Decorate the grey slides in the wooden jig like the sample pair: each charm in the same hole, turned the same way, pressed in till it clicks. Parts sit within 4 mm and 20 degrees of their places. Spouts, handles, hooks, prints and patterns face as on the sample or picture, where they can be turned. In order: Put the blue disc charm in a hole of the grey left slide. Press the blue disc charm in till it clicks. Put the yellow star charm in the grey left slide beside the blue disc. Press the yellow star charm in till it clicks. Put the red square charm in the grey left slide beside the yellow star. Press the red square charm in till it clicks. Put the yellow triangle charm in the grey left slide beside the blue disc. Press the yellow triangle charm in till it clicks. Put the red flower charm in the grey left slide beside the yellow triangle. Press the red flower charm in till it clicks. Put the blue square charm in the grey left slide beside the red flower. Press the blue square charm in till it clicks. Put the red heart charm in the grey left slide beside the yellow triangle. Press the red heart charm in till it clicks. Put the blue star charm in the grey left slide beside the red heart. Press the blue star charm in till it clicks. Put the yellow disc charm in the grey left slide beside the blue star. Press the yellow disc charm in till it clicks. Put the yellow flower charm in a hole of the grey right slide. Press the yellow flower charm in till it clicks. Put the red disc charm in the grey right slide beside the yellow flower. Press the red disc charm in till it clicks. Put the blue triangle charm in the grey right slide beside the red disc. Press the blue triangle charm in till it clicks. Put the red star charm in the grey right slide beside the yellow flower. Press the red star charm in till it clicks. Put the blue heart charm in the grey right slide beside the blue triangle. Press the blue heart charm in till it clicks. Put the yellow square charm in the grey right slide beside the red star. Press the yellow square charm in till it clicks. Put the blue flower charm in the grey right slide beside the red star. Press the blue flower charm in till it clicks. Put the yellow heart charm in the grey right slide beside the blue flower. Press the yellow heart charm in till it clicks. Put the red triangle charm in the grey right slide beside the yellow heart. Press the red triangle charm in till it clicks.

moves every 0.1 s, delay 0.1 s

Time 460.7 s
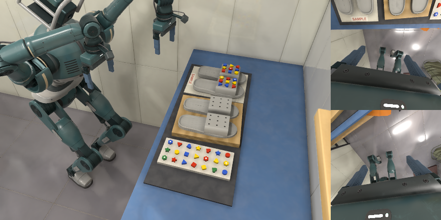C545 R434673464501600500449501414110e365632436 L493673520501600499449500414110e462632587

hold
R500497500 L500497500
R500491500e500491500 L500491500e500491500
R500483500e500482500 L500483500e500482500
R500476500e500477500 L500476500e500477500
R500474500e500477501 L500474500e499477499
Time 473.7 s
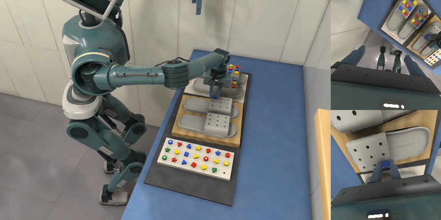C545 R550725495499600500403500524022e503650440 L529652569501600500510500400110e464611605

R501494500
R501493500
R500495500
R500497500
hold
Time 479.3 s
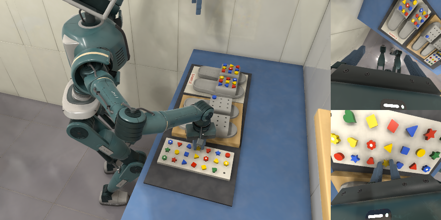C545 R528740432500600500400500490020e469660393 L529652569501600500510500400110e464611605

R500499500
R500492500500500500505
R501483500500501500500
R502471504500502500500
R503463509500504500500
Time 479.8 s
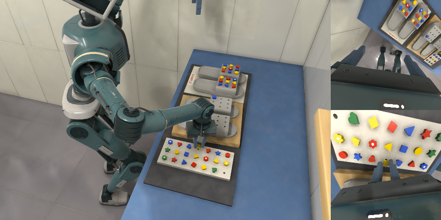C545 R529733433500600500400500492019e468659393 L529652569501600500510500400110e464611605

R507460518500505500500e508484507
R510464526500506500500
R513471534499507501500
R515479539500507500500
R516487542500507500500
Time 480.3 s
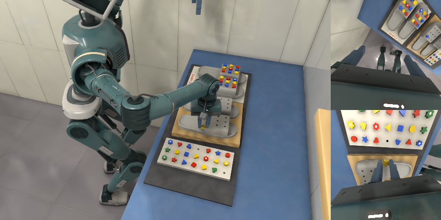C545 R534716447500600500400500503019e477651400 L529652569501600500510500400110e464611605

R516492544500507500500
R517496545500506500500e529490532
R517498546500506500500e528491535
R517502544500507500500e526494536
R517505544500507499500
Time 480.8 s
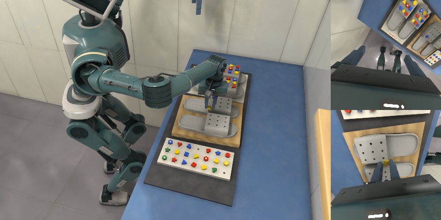C545 R543714471499600499401499515019e492646418 L529652569501600500510500400110e464611605

R516507542500506499500
R514508538500505499500
R510509527501504500500
R506509516501503500500
R503506507
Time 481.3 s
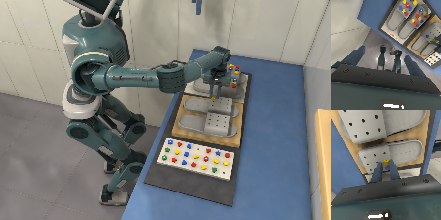C545 R549718488499600500403499524019e501648433 L529652569501600500510500400110e464611605

hold
hold
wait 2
R500506500
R500512500
R500514500
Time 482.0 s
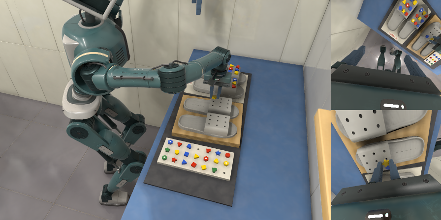C545 R549720488499600500403499524019e501650433 L529652569501600500510500400110e464611605

R500510500
R500507501
R500506500
hold
hold
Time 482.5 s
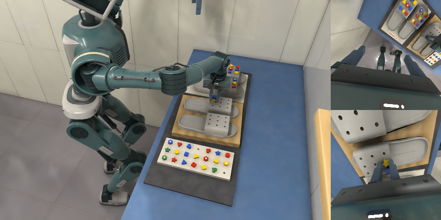C545 R549724489500600500403500524019e502651434 L529652569501600500510500400110e464611605

R500502500500500500510
R500502500500500500504
R500498500
R500493500
R500492500
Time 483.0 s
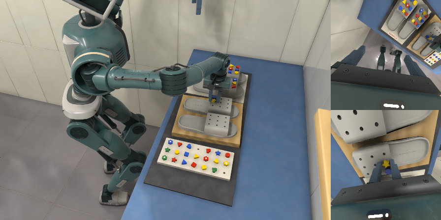C545 R549724488500600500403500524023e501651433 L529652569501600500510500400110e464611605

R500495500
R499498500
hold
hold
R500500499500500500477
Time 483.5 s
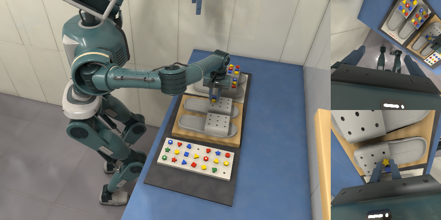C545 R549722489500600500403500524023e501650433 L529652569501600500510500400110e464611605

hold
R500500500
hold
hold
R500503500
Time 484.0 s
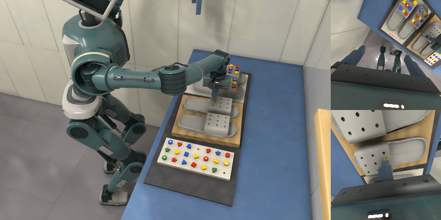C545 R549722488500600500403500524000e501650433 L529652569501600500510500400110e464611605

R500507500
R500510500
R500511500
R500515500
R500519499
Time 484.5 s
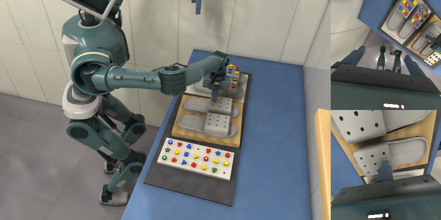C545 R549723488500600501403500524000e501651433 L528652569501600500510500400110e464611605

R500521499
R500524499
hold
hold
hold
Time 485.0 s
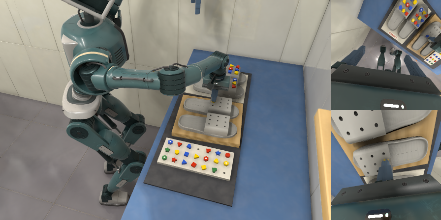C545 R549724488501600500403501524000e502652433 L528652569501600500510500400110e464611605

R500514499
R500504498
R496492488
R492482476500500500522e488486479
R487481463500502499500
R484490454500505500500
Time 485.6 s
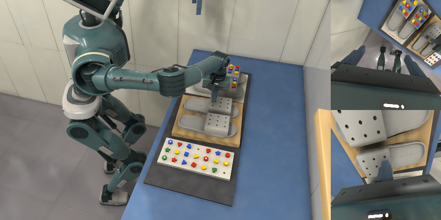C545 R547719482500600500403500524002e497647425 L529652569501600500510500400110e464611605

R482499450500508501500
R482502449500509500500
R482503450500509500500
R482504450499509500500
R483506451499508501500
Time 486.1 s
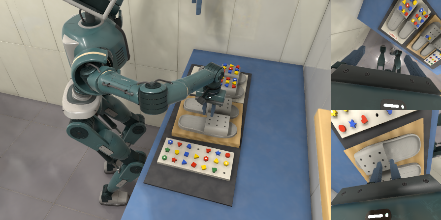C545 R538719455500600500407500538022e481650404 L529652569501600500510500400110e464611605

R483507451500508501500
R483509450500509500500e465511474
R482511450500509500500e464510477
R483513452500509500500e466515480
R484516454500509500500e469522483
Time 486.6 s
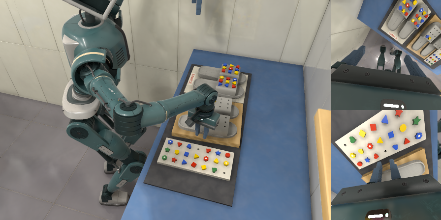C545 R529722432500600500414500551022e467655393 L529652569501600500510500400110e464611605

R486520458499508500500
R488522466499507500500
R493520479500505500500
R497517491500503500500
R499510498
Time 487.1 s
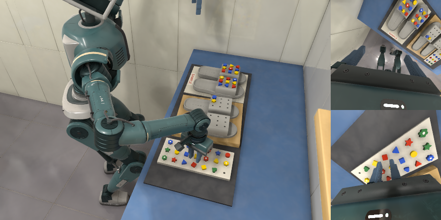C545 R522733412500600500422500562022e454663386 L529652569501600500510500400110e464611605

hold
R500500500
hold
R500501500
R500505500500501500500
R500510500
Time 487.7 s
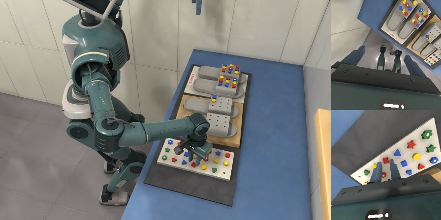C545 R522736411500600500422500563022e454663386 L529652569501600500510500400110e464611605

R500511500
R500508500
R500505500
R500503500
hold
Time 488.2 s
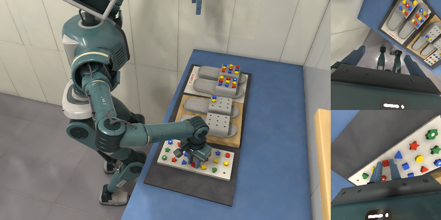C545 R522740411500600500423500563022e455664387 L529652569501600500510500400110e464611605

hold
R500500500500500500495
hold
R500500500500500500495
hold
R500499500
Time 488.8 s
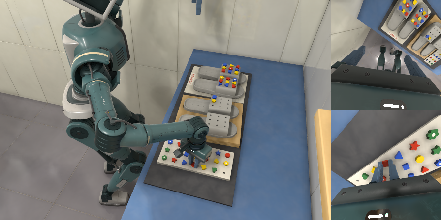C545 R522740411500600500423500563016e455664387 L529652569501600500510500400110e464611605

R500492500
R501483501500500500495
R503473508500498500500
R506466516500495500500
R511466530500492500500
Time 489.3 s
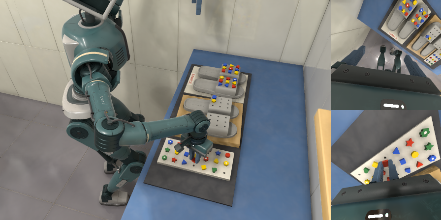C545 R523731414500600500421500562016e454663386 L529652569501600500510500400110e464611605

R515471542500491501500e528483512
R518479549500491501500e536479518
R519484551500491500500
R519489552500491500500
R519492554500491500500
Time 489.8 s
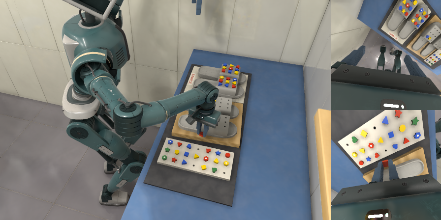C545 R532718440499600500412500547016e473653396 L529652569501600500510500400110e464611605

R519494554500492500500
R519495554501491499500
R520498554501491499500e534490538
R520500553500491500500e532494540
R518501548500492500500e528497539
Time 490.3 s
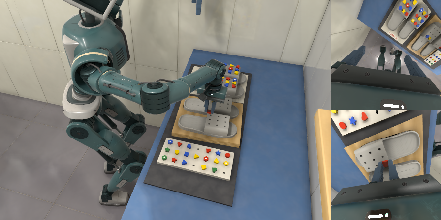C545 R543716468499600500405500532016e491649416 L529652569501600500510500400110e464611605

R515503540500493500500
R510505528501495499500
R506506517501496499500
R503504507
R501501502
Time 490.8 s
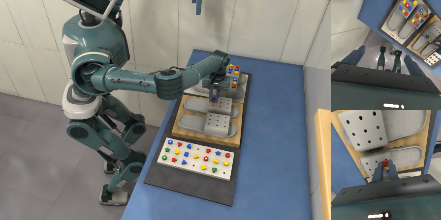C545 R548718482500600500403500524016e498650427 L529652569501600500510500400110e464611605

hold
hold
R500507500
R500513500
R500514500
R500510500
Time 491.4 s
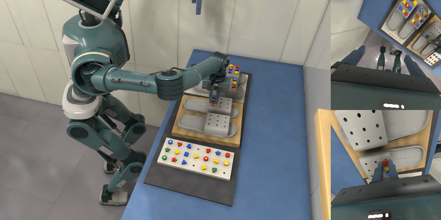C545 R548722482500600500403500524016e499652427 L529652569501600500510500400110e464611605

R500507499
R500505500
hold
hold
R499502500500500500510
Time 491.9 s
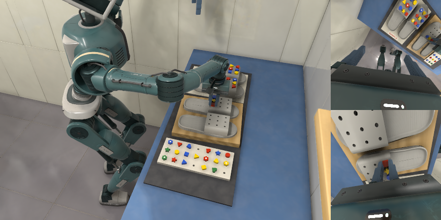C545 R548724482500600500403500524016e499653427 L529652569501600500510500400110e464611605

R499502500500500500504
R500501500
hold
R500497500
R500494500
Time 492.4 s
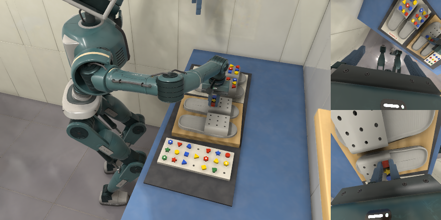C545 R547725482500600500403500524020e499653427 L529652569501600500510500400110e464611605

R500493500
R500495500
R500497500
hold
hold
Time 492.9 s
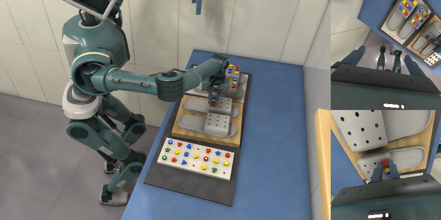C545 R547722482500600500403500524020e499652427 L529652569501600500510500400110e464611605

R500500500500500500481
hold
hold
hold
hold
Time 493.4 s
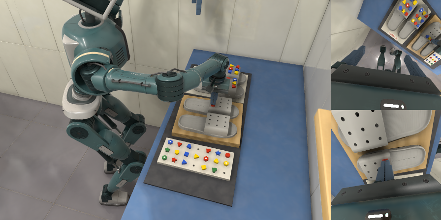C545 R547722482500600500403500524000e499652427 L529652569501600500510500400110e464611605

R500503500
R500507500
R500510500
R500511500
R500515500
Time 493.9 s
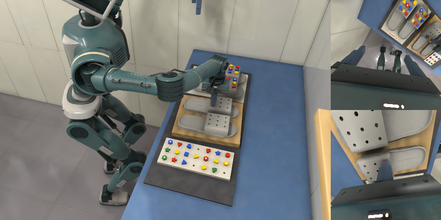C545 R547723482501600500403501524000e499653427 L529652569501600500510500400110e464611605

R500518500
R500521499
R500524499
hold
hold
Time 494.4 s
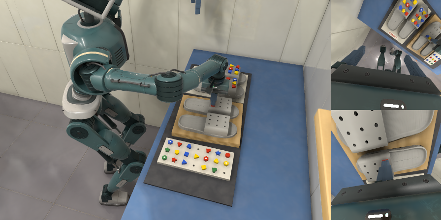C545 R547724482501600500403501524000e499653427 L528652569501600500510500400110e464611605

hold
R500513500
R500504498
R496493488
R492483475500500500523
R487482464e480490470
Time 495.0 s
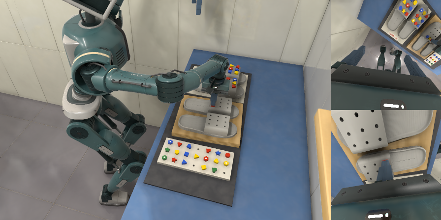C545 R546722479500600500403500524000e496652422 L529653570501600500510500400110e464611605

R484491458500501500500e475495465
R483499454e473499465
R484501453500501501500
R483503453
R483505454500501500500
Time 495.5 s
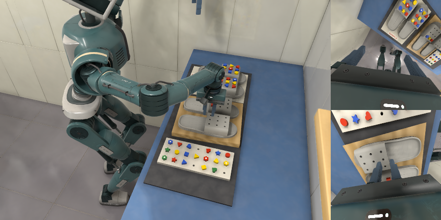C545 R538718456500600500403500525023e482651404 L529652569501600500510500400110e464611605

R483507455
R484509455500502500500
R485513456
R485517458
R487523464
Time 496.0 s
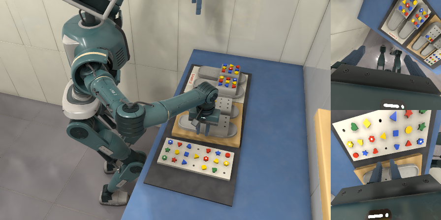C545 R530723432500600500404500527023e465658391 L529652569501600500510500400110e464611605

R489527471500501500500
R494525482
R498518493
R500510499
hold
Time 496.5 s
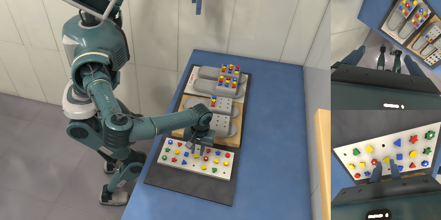C545 R526735421500600500404500528023e461662389 L529652569501600500510500400110e464611605

hold
hold
R500504500500501500500
R500509500
R500511500e504498502
R500509500
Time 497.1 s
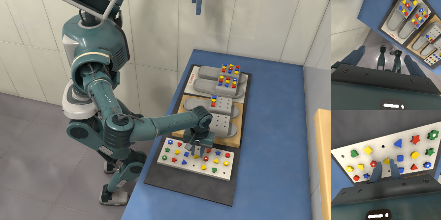C545 R526738421500600500404500529023e461662389 L529652569501600500510500400110e464611605

R500505500
R500503500
hold
hold
R500500500500500500495
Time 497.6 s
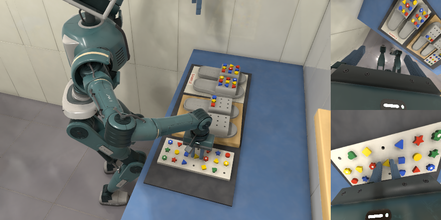C545 R526740421500600500404500529023e462662389 L529652569501600500510500400110e464611605

hold
hold
R500500500500500500495
hold
R500500500500500500495
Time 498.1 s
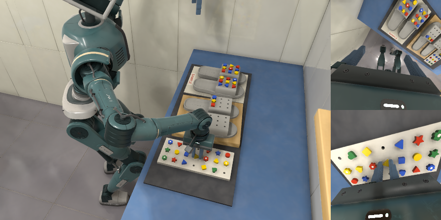C545 R526740421500600500404500529017e462662389 L529652569501600500510500400110e464611605

R500499500
R500492500
R500483501
R503472506
R506465512
R512464524499499501500
